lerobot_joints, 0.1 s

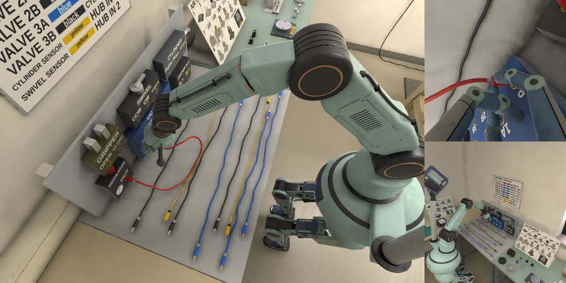R joints -13 35 83 -14 33 26, 625 123 82, 35 -2 -94, 94 -4 35, 18, tips 0 28 100, 11 1 143, -11 2 142. Torso joints 216. Base. Camera 312 435 787, 17 -49 -86, -94 -34 1
{"j1.pos": -13.1, "j2.pos": 35.0, "j3.pos": 82.8, "j4.pos": -14.3, "j5.pos": 33.4, "j6.pos": 25.5, "grip.pos": 12, "thumb_x.pos": 0.0, "thumb_y.pos": 28.0, "thumb_z.pos": 100.4, "index_x.pos": 11.2, "index_y.pos": 0.6, "index_z.pos": 142.5, "middle_x.pos": -11.0, "middle_y.pos": 2.1, "middle_z.pos": 142.0, "t1.pos": 215.7, "forward.pos": 0.0, "left.pos": 0.0, "turn_left.pos": 0.0}

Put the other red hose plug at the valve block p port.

{"j1.pos": -13.0, "j2.pos": 35.2, "j3.pos": 82.3, "j4.pos": -14.1, "j5.pos": 33.5, "j6.pos": 25.2, "grip.pos": 10, "thumb_x.pos": 0.0, "thumb_y.pos": 28.0, "thumb_z.pos": 100.4, "index_x.pos": -8.9, "index_y.pos": -2.0, "index_z.pos": 130.9, "middle_x.pos": 8.7, "middle_y.pos": 0.2, "middle_z.pos": 130.2, "t1.pos": 215.7, "forward.pos": 0.2, "left.pos": 0.0, "turn_left.pos": 0.0}
